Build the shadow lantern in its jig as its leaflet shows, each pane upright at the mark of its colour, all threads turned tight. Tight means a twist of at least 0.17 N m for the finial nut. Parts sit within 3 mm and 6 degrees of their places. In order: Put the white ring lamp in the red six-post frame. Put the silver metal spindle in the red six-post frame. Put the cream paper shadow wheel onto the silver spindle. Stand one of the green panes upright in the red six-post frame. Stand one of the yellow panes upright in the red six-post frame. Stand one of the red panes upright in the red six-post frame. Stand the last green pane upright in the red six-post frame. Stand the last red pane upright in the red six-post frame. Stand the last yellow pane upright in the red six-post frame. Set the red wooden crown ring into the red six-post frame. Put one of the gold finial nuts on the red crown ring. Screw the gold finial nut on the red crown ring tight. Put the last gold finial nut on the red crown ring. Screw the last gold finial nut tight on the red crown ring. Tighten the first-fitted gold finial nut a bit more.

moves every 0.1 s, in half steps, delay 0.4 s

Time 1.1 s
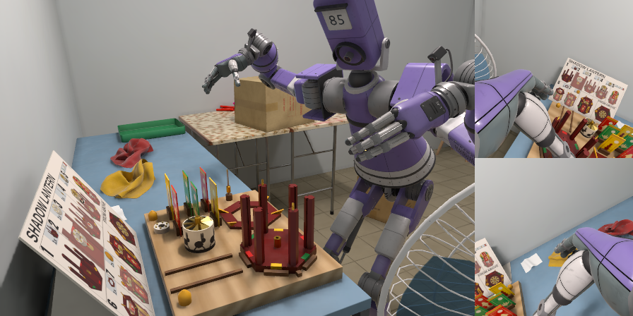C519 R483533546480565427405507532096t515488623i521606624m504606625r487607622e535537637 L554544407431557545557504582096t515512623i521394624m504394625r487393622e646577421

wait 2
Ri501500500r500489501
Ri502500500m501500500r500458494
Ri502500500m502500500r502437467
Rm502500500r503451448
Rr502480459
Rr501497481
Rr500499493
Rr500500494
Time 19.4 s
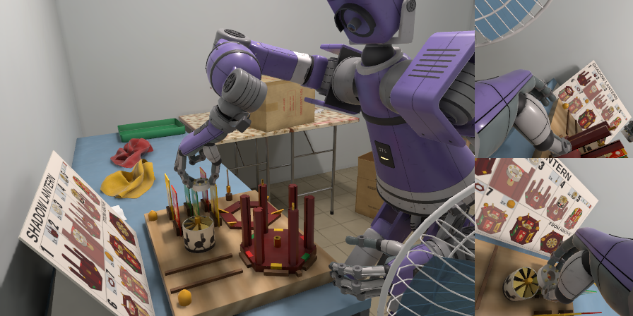C519 R476570426499598517400499498031t515523624i523570626m506569625r490542556e493504492 L541591383417507556555489583070t515496624i521411626m504411625r488410622e657583417

R548494470500464498500
R544494473498466498500
R540494473498468500500
R531496480500476500500
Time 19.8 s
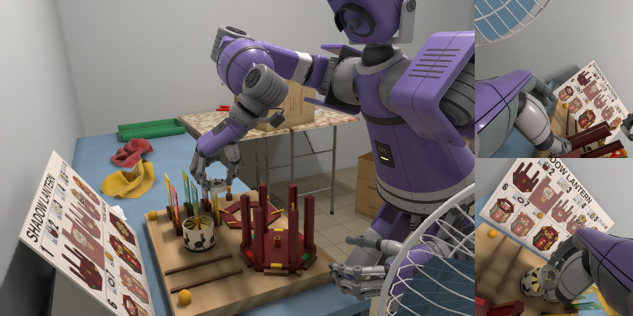C519 R484569420494598517404499474031t515523624i523570626m506569625r490542556e493503491 L541591383417507556555489583070t515496624i521411626m504411625r488410622e657583417

R519498487500484500500
R508500493
hold
R500500500
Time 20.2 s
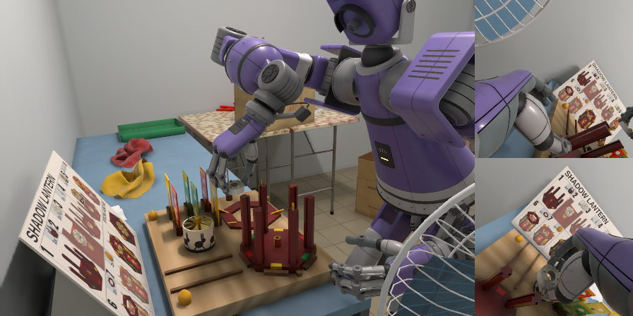C519 R493568415491598515412499452031t515523624i523570626m506569625r490542556e494503490 L541591383417507556555489583070t515496624i521411626m504411625r488410622e657584416

hold
B499500500
B490502500
B475504500
R506498502 B461507500
B454508500
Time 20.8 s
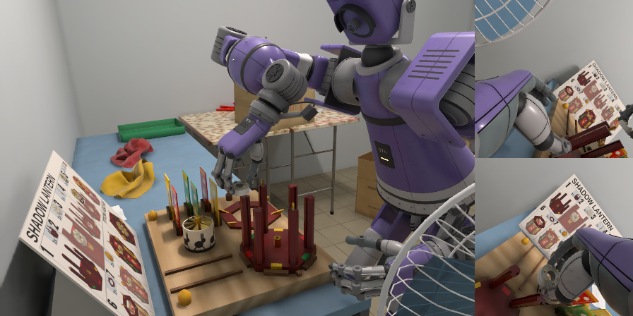C519 R495567414490599514415499448031t515523624i523570626m506569625r490542556e494503489 L541591383417507556555489583070t515496624i521411626m504411625r488410622e657584416

Rt503512498r500501500 B459507500
B474504500
hold
hold
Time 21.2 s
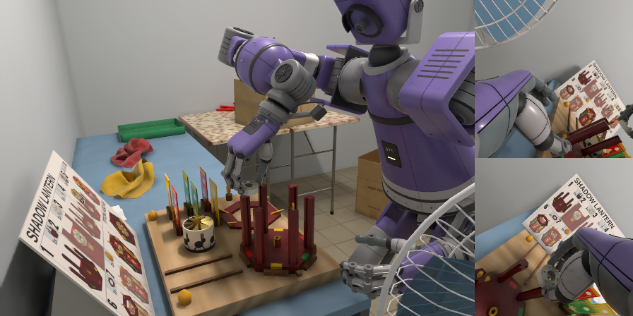C519 R505568416491599514415500448031t515523624i523570626m506569625r490542556e507503492 L551591385417507556555489583070t515496624i521411626m504411625r488410622e670584419

hold
hold
Rt500512497
hold
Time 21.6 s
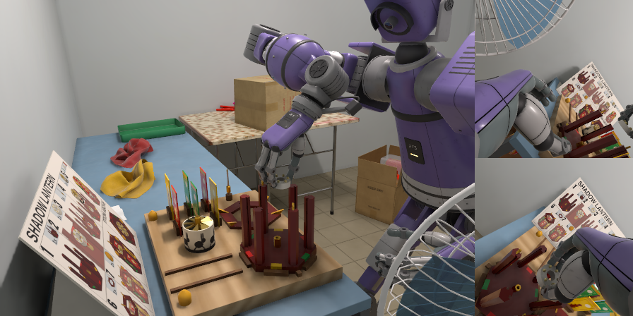C519 R516567418490599514415499448031t516523624i523570626m506569625r490543556e514503493 L562591387417507556555489583070t515496624i521411626m504411625r488410622e677584421

hold
R498514500498504500500
R498530502498508500500
R498554502498510500500
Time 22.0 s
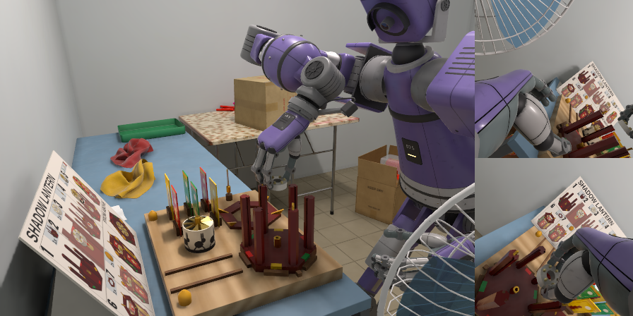C519 R515567418490599514415499448031t516523624i523570626m506569625r490543556e513503493 L561591387417507556555489583070t515496624i521411626m504411625r488410622e676584421

R496568500498508500500
R498580500498506500500
R500578500
R502576500
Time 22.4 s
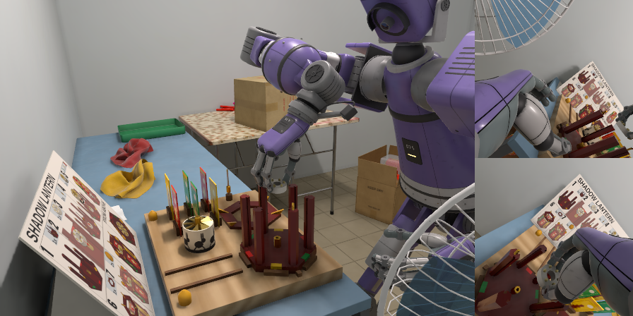C519 R514570418491599514413499450031t515523624i523570626m506569625r490543556e513505493 L561591387417507556555489583070t515496624i521411626m504411625r488410622e676584421

R500568500
R500554502
R500534500
R500516500
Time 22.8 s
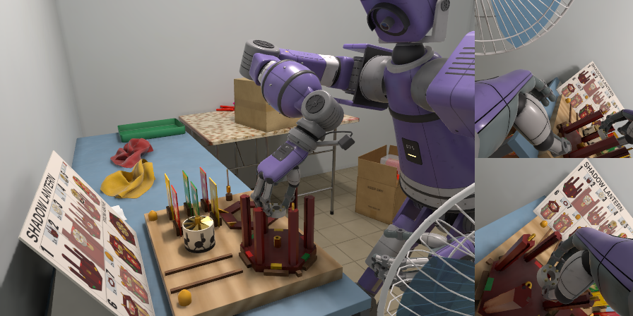C519 R514585418491599513411498454031t515523624i523570626m506569625r490543556e512513489 L561591387417507556555489583070t515496624i521411626m504411625r488410622e676584421

hold
hold
hold
R502502500
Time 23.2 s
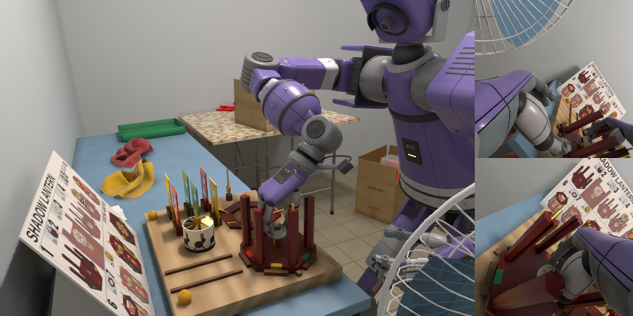C519 R514597418491599513411498454031t515523624i523570626m506569625r490543556e511521487 L561591387417507556555489583070t515496624i521411626m504411625r488410622e676584421

hold
R502506500
R500510500
R500514500
R500512500
